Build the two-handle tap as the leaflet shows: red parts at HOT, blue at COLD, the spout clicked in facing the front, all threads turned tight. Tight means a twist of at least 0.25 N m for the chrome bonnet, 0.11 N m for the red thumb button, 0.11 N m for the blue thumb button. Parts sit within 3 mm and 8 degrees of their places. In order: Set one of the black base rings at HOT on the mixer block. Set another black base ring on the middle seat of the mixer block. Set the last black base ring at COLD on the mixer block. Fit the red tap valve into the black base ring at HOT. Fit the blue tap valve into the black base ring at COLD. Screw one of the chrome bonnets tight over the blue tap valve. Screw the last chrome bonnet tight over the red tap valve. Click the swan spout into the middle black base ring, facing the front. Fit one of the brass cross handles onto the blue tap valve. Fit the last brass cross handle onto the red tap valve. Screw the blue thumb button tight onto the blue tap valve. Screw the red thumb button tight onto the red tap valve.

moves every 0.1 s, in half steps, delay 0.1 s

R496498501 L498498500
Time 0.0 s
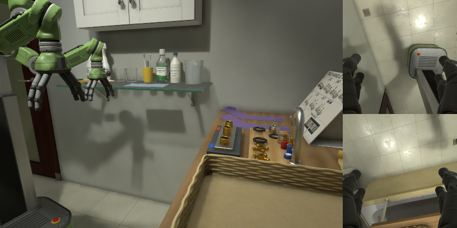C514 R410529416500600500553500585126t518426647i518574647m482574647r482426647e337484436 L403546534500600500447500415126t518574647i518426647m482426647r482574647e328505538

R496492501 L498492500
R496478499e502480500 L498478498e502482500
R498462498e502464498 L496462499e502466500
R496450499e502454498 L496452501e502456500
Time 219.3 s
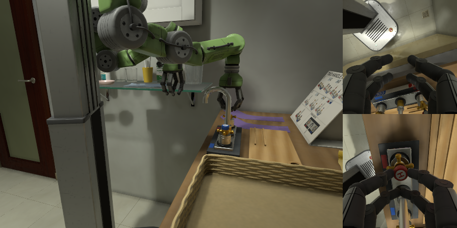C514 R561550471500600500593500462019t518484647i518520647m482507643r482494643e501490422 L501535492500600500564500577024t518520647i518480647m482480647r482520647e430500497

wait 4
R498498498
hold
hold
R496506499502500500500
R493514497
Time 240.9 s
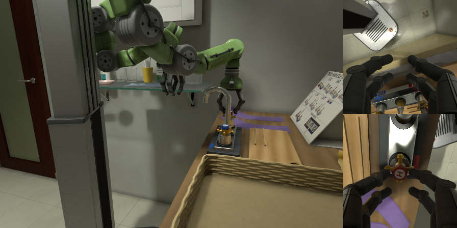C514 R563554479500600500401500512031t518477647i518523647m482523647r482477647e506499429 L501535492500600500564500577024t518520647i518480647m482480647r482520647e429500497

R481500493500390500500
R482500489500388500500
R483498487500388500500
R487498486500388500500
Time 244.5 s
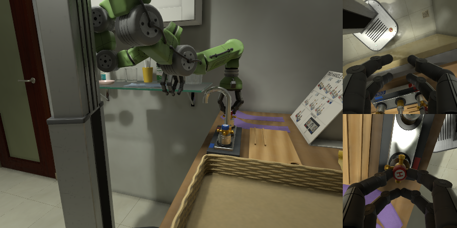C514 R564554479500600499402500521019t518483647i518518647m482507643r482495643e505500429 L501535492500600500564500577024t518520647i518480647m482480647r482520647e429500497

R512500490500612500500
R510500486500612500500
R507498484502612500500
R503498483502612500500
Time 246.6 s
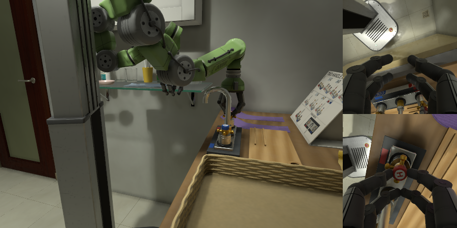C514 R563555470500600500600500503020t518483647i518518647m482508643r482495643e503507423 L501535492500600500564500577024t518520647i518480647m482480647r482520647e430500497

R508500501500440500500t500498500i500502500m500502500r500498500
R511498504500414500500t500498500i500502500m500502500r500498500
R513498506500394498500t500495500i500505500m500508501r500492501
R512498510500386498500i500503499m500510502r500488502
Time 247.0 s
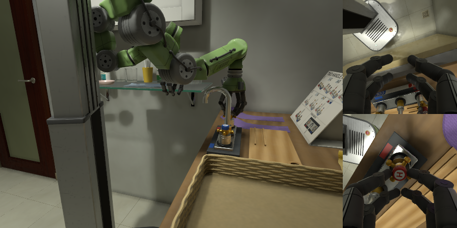C514 R565555471499600500590501544025t518480647i518521647m482510643r482493643e505505424 L501535492500600500564500577024t518520647i518480647m482480647r482520647e430500497

R508498513500382500500t500498500i500502500m500510503r500488503
R505498515500384500500m500507502r500491502
R503498516502384500500m500505501
R499498516500382500500r500497501
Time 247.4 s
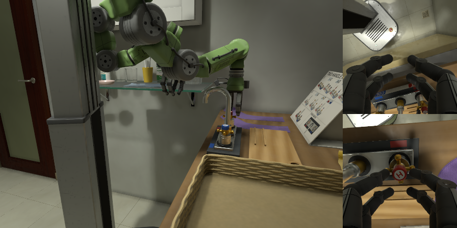C514 R567555473500600499526501596032t518476647i518524647m482520646r482480646e507503426 L501535492500600500564500577024t518520647i518480647m482480647r482520647e429500497

R495498515500384500500
R490498514500384500500
R486500513500384500500r500499500
R484498511500382500500
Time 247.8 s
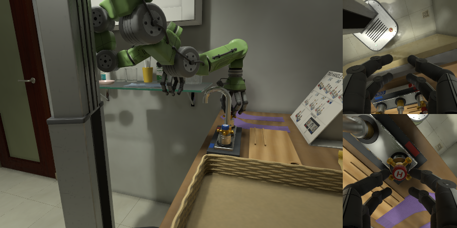C514 R566555477500600500444500583032t518476647i518524647m482523646r482477647e507501428 L501535492500600500564500577024t518520647i518480647m482480647r482520647e429500497

R483498507500384500500
R482498503500384500500
R480498500500382500500
R479498496500382500500
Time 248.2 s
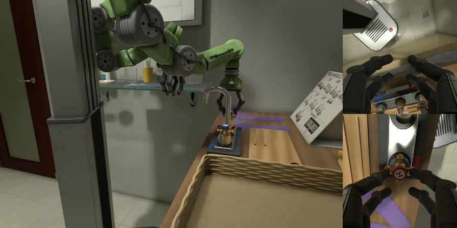C514 R563555479500600500401500512032t518476647i518524647m482523646r482477647e505500429 L501535492500600500564500577024t518520647i518480647m482480647r482520647e429500497

R482498491500384502500
R483500487500384502500
R485500484500384500500
R489498482500384500500
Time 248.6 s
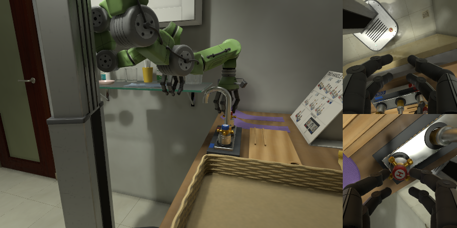C514 R560554478500600500427500432032t518476647i518524647m482523646r482476647e503500427 L501535492500600500564500577024t518520647i518480647m482480647r482520647e430500497

R493498481500382500500
R497498480502384500500
R499498482500386500500
R501498484500402500500
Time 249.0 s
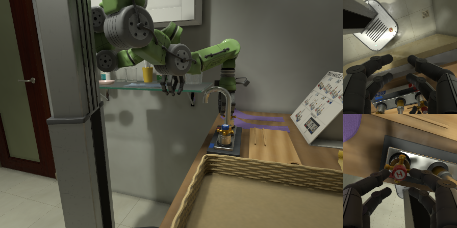C514 R558554474500600500504500400032t518476647i518524647m482523646r482476647e500499424 L501535492500600500564500577024t518520647i518480647m482480647r482520647e430500497

R502500487500424500500
R501500494500458500500
R499500496500486500500
hold
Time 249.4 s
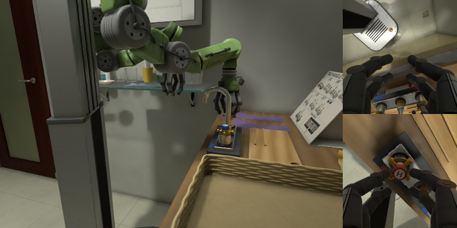C514 R559554472500600500556500417032t518476647i518524647m482523646r482476647e500497423 L501535492500600500564500577024t518520647i518480647m482480647r482520647e430500497

hold
R498498500500506500500t500504499i500496499m500498500r500503500
R496498501500516500500t500506499i500491499m500492500r500508500
R495498505500538500500t500506500i500495500m500490500r500510500
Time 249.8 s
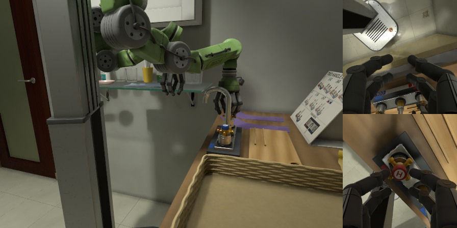C514 R559554472500600500557500418031t518476647i518524647m482523646r482477647e500497423 L501535492500600500564500577024t518520647i518480647m482480647r482520647e430500497

R495498507500562500500t500505500i500496500m500496500r500505500
R496498511500588498500t500499500i500501500m500496500r500504500
R497500515500606498500t500507497i500489496m500492497r500508497
R501500516500612500500t500515494i500479492m500482492r500518492
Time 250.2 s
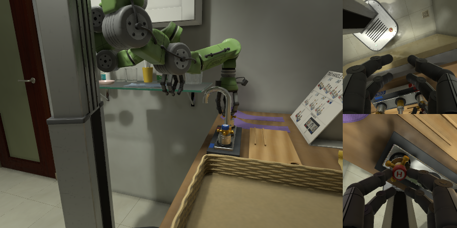C514 R558554474500600500516500401022t518481647i518519647m482515646r482485647e500498424 L501535492500600500564500577024t518520647i518480647m482480647r482520647e430500497

R505498515502614500500t500520492i500472488m500477488r500523488
R509498515500616500500t500518492i500473488m500484491r500517491
R510498512500616500500t500519492i500472487m500484492r500516492
R514498508500616500500
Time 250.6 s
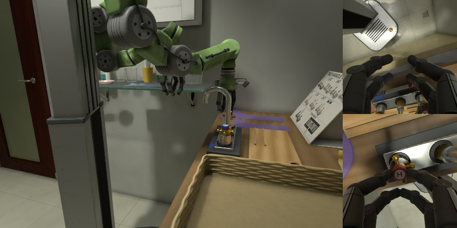C514 R559554477500600500437500422018t518483646i518518646m482505642r482495643e502500426 L501535492500600500564500577024t518520647i518480647m482480647r482520647e430500497

R515498505500616498500
R514498501500616498500
R516498499500616500500
R515498495502616500500
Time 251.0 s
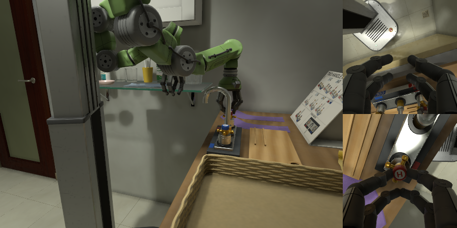C514 R563554479500600500400500497018t518483646i518518646m482505643r482495643e505500428 L501535492500600500564500577024t518520647i518480647m482480647r482520647e430500497

R515498491500616500500
R512498488500616500500
R510498486500612500500
R505498485500596498500
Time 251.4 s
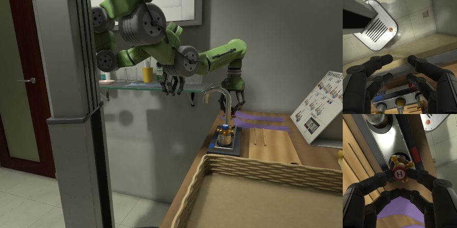C514 R566554478500600500432500573018t518483646i518517646m482505643r482495643e507500429 L501535492500600500564500577024t518520647i518480647m482480647r482520647e430500497

R504498487500578498500
R502500489500560500500
R501498492500548500500
R499498492500544500500
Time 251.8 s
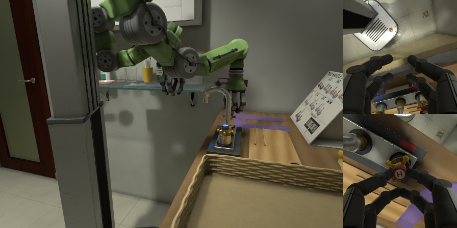C514 R567555475500600500485500599018t518483646i518517646m482505643r482495643e508502427 L501535492500600500564500577024t518520647i518480647m482480647r482520647e429500497

R499500492500542500500
R499500492500542500500
R499500492500542500500
R497500492500544500500
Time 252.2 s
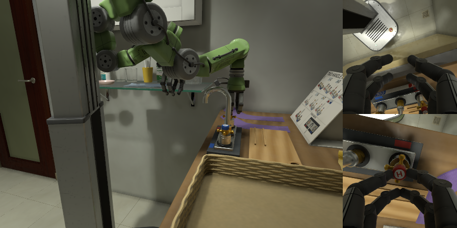C514 R567554474500600500513500599018t517483646i518517646m482505643r482495643e507502427 L501535492500600500564500577024t518520647i518480647m482480647r482520647e430500497

R497500492500544500500
R497500492500544500500
R497500492500540500500
R497500494500524500500t502519491i499473487r500516491
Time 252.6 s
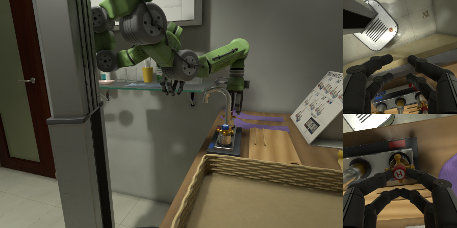C514 R567554472500600500547500588018t517483646i518517646m482505643r482495643e507503426 L501535492500600500564500577024t518520647i518480647m482480647r482520647e430500497

R494500499500510500500i498473488
Ri498473488
Rt501519492i498473488
R494500501500502500500i498473487
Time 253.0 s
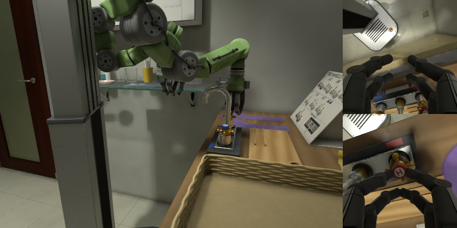C514 R567554472500600500557500582017t518483646i518517646m482505643r482495643e506504425 L501535492500600500564500577024t518520647i518480647m482480647r482520647e429500497

R490500502500514500500i498473487
R486500500502530500500i498473487
R486500500502538502500i498473488
R486500500500540502500i498473488
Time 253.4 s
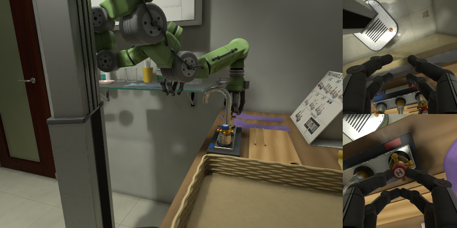C514 R567554471501600500565500576018t517483646i518517646m482505643r482495643e506504425 L501535492500600500564500577024t518520647i518480647m482480647r482520647e429500497

R489500498500540500500i498473487
R489500498500536500500i498473487
R493500497500524500500i498472487
Rt500516493i498476489m500488494r500513493
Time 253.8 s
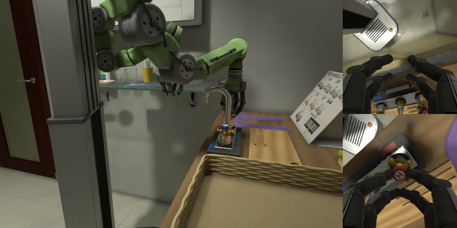C514 R565554471500600500584500554018t518483646i518517646m482505643r482495643e505506424 L501535492500600500564500577024t518520647i518480647m482480647r482520647e429500497

Rt500514494i498479491m500490495r500510495
Rt500516493i498476489m500488494r500512493
Rt500513495i498481492m500490495r500511495
Rt500504499i499493498m500496499r500504499
Rt500499500i500501500m500501500r500499500
Rt500499500i500501500m500501500
Rt500498500i500501500m500502500r500499500
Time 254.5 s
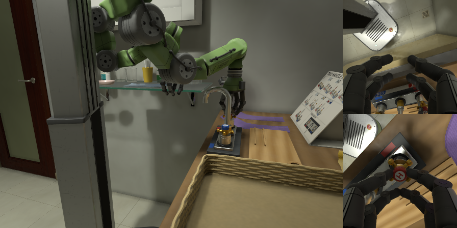C514 R565554471500600500586500551021t518482647i518519647m482507643r482493644e505506424 L501535492500600500564500577024t518520647i518480647m482480647r482520647e430500497

Rt500498500i500501500m500502500r500498500
R498498498t500495500i500505500m500508501r500492501
Rt500490500i500511499m500517502r500482502
Rm500518503r500482503
Ri500505500m500514502r500486502
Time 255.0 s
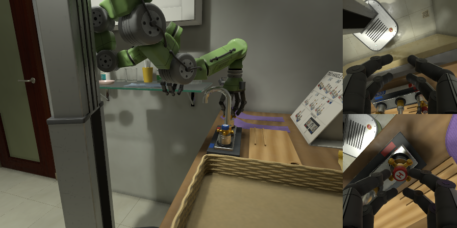C514 R565555471500600500586500551033t518475647i518525647m482515644r482485645e504506424 L501535492500600500564500577024t518520647i518480647m482480647r482520647e430500497

hold
Rr500496500
R498496498m500502500
R500478498
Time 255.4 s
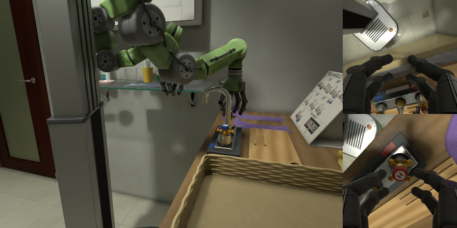C514 R564555471500600500586500551043t518470647i518530647m482529646r482471646e505506424 L501535492500600500564500577024t518520647i518480647m482480647r482520647e430500497

R503458495500498500500
R522442486500484500500
R539438471500468502500
R542446448500450502500
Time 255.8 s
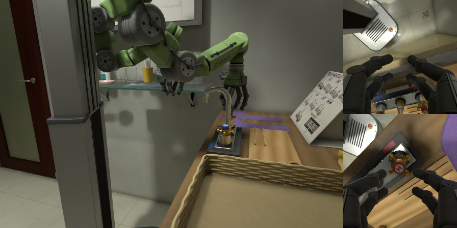C514 R567547470500600500584500555043t518470647i518530647m482530646r482470646e507503425 L501535492500600500564500577024t518520647i518480647m482480647r482520647e429500497

R531460425500436500500
R507472399500422500500
R481478383500410498500
R460486377498406500500
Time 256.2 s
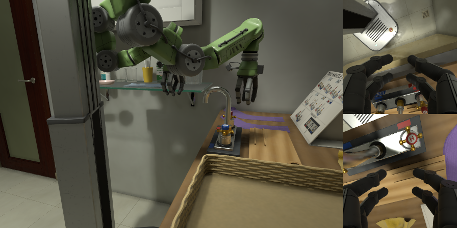C514 R573538455499600501551500586043t518470647i518530647m482530646r482470646e509499419 L501535492500600500564500577024t518520647i518480647m482480647r482520647e429500497

R450490379498410500500
R449494387498420500500
R454496401498434500500
R464496423498452500500
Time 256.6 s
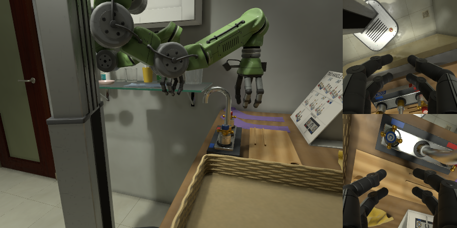C514 R564535430500600501489499599043t518470647i518530647m482530646r482470646e496499406 L501535491500600500564500577024t518520647i518480647m482480647r482520647e429500497

R474498446498470500500
R485500472498486502500
hold
R498500498498500500500
